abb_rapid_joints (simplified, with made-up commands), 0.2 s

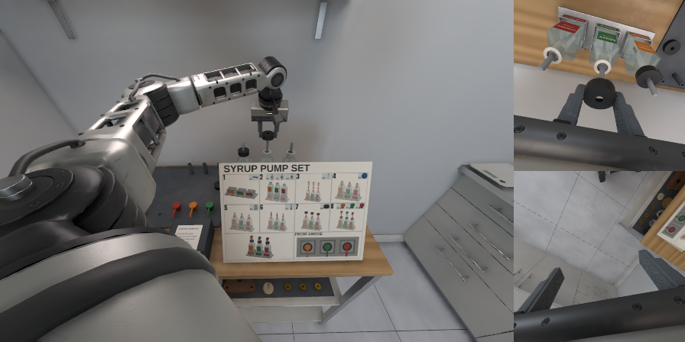R joints -18 131 40 103 -48 94 -145, 371 -284 432, 0 0 -100, 0 100 0, 110. L joints 92 61 -84 85 74 -90 65, 524 419 258, 22 20 -96, -67 74 0, 41. Torso joints 480. Base. Head 44 40. Camera 101 60 544, 55 54 -64, 70 -71 0
T_ROB_R: MoveAbsJ [-18.1,131.4,39.9,102.5,-48.5,94.4,-144.6], v10, fine, tool0;
T_ROB_R: g_MoveTo 110.0;
T_ROB_L: MoveAbsJ [91.5,61.5,-83.8,85.1,74.5,-90.4,65.0], v10, fine, tool0;
T_ROB_L: g_MoveTo 41.2;
Set_torso [480.1];
Set_base [0.0,0.0,0.0];
Set_head [44.4,39.6];

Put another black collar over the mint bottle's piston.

T_ROB_L: MoveAbsJ [91.4,61.3,-83.8,85.3,74.4,-90.5,65.4], v10, fine, tool0;
T_ROB_L: g_MoveTo 35.7;
Set_base [0.0,0.1,0.0];
Set_head [44.3,39.5];
